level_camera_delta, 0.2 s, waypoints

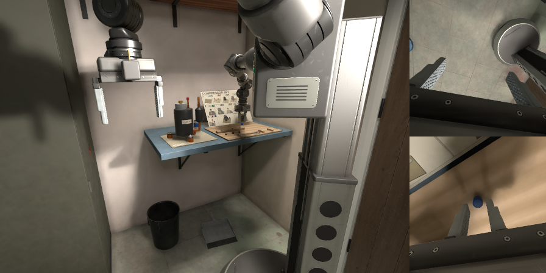R 284 310 1463, 0 100 0, 98 0 18, 31. L -165 73 434, 0 100 0, 86 0 51, 110. Base. Camera 356, -1 28 96, 100 3 0

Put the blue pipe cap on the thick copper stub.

R500513500500500500500 L500500500
